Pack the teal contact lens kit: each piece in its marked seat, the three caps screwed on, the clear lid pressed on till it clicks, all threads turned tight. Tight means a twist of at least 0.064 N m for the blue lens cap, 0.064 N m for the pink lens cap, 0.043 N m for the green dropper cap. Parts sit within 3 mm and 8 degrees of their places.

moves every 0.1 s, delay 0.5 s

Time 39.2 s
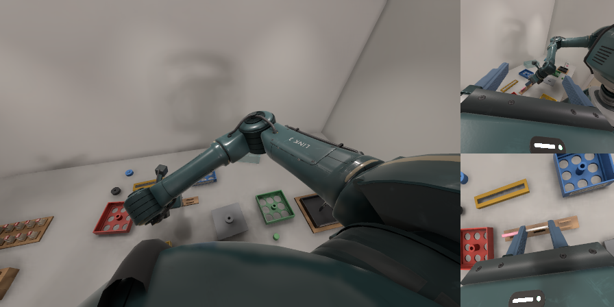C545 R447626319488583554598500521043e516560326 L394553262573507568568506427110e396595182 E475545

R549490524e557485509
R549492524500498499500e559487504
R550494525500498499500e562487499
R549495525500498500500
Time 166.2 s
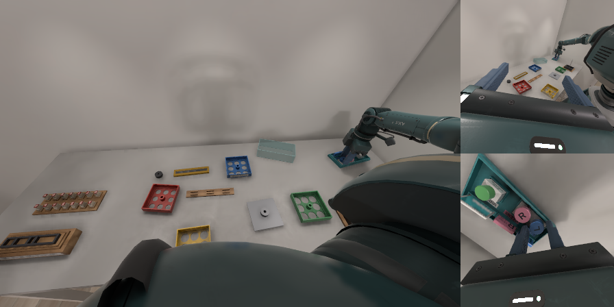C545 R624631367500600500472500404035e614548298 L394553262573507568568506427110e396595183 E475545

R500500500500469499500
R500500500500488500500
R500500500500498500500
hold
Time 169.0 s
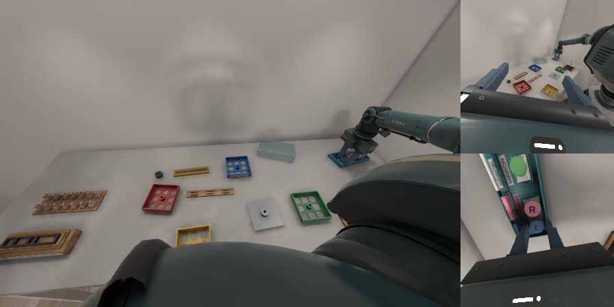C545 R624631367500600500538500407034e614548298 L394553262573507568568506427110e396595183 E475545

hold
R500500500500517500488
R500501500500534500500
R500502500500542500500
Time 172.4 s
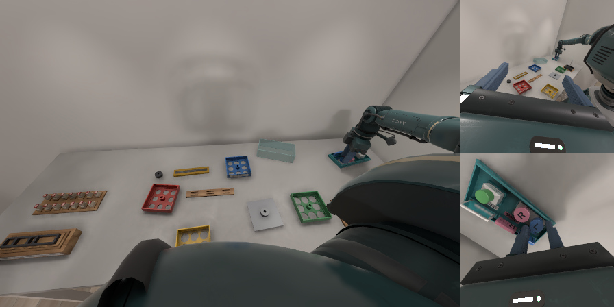C545 R624629367500600500464500407034e614548298 L394553262573507568568506427110e396595182 E475545

R477492506502461493500
R476493506503461493500
R476493506504462494500
R475493507505462495500
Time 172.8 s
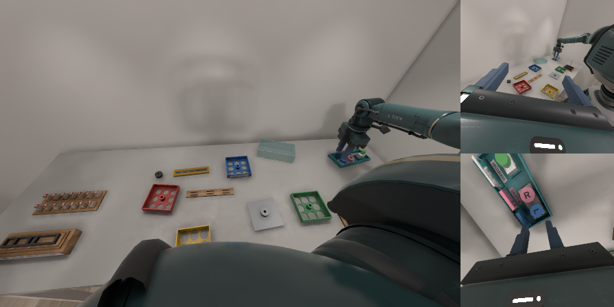C545 R617623369508600500505500400034e614546297 L394553262573507568568506427110e396595182 E475545

R475494507506461496500
R474494507506461496500
R473495507507461497500
R472495507507461498500
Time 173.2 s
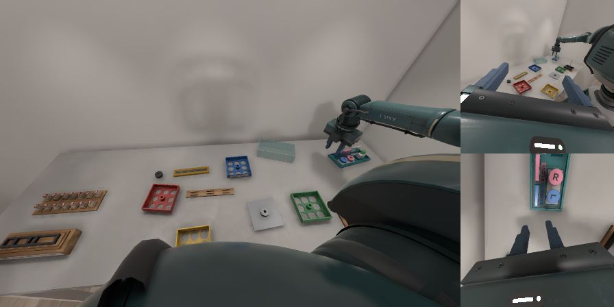C545 R607620371515598511558500419034e615544296 L394553262573507568568506427110e396595182 E475545

R472495506507461499500
R470496506507461500500
R470496506507461501500
R470497505507461503500
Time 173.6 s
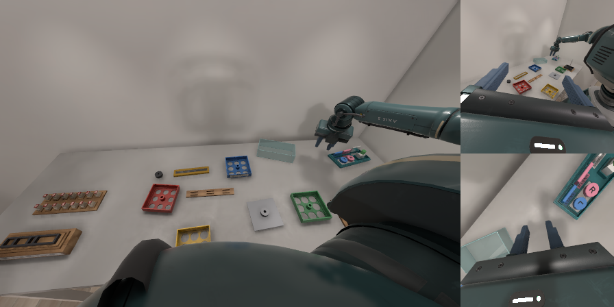C545 R596617374511596526593500463034e616541294 L394553262573507568568506427110e396595183 E475545

R470497504507461504500
R470499503506461504500
R469500503506461504500
R470502502505461505500
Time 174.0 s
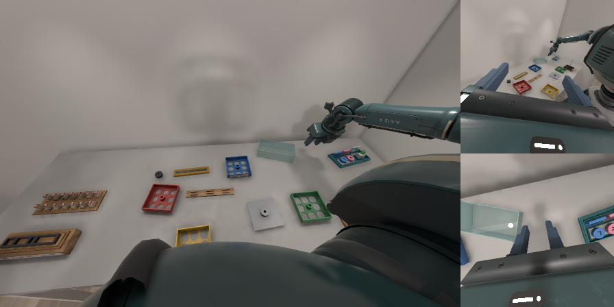C545 R583615377493592538598500519034e617539292 L394553262573507568568506427110e396595183 E475545

R472503501504463506500
R475507501503470505500e487519518
R479511501502479504500
R485511502501489502500
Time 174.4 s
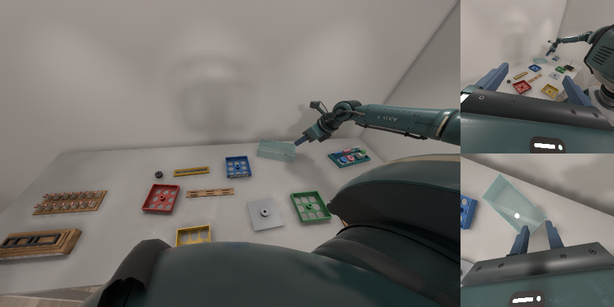C545 R571615379467588534573501569034e617541294 L394553262573507568568506427110e396595183 E475545

R492510501
R497506501
hold
hold
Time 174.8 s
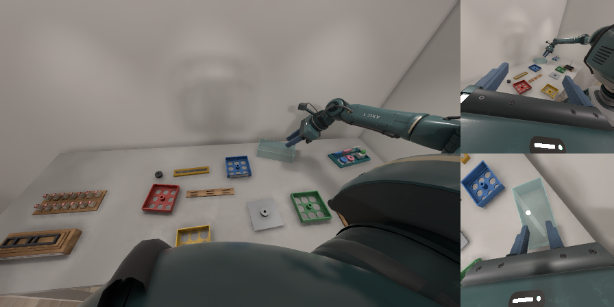C545 R561616379449584520537501593034e612549300 L394553262573507568568506427110e396595182 E475545

R500500500
hold
hold
R500500500500499500540
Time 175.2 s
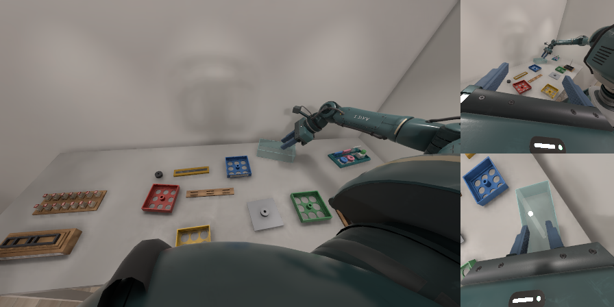C545 R556620380445582515527500596034e609553303 L394553262573507568568506427110e396595183 E475545

R500500500500499500540
R500500500500500500540
R500500500500500500540
R500500500500500500540
R500500500500500500535
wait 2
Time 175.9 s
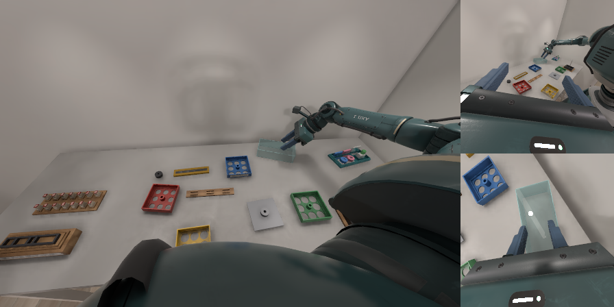C545 R556620380446583515527500596047e609553304 L394553262573507568568506427110e396595182 E475545

hold
hold
R500502501
R498506502
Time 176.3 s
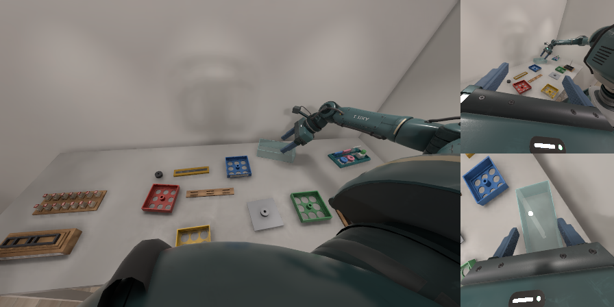C545 R556620380446583515527500596083e609553304 L394553262573507568568506427110e396595182 E475545

R495512503
R491518504
R489519504
R491515503
R494509502
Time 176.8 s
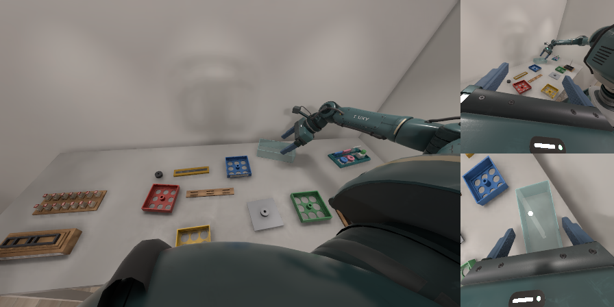C545 R556620380446583515527500596096e609553304 L394553262573507568568506427110e396595183 E475545

R496506501
hold
hold
R500500500
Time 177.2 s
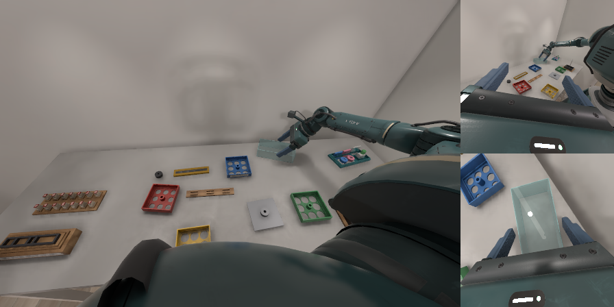C545 R553627382445583515527500596096e606557306 L394553262573507568568506427110e396595182 E475545

hold
hold
R500500500500500500478
hold
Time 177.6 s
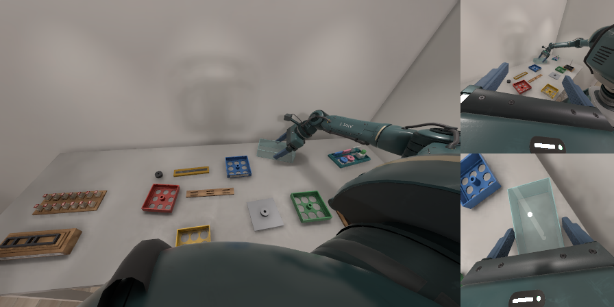C545 R551629382446583515527500596096e605559307 L394553262573507568568506427110e396595182 E475545

hold
hold
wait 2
R500500500500500500493
R500500500500500500504
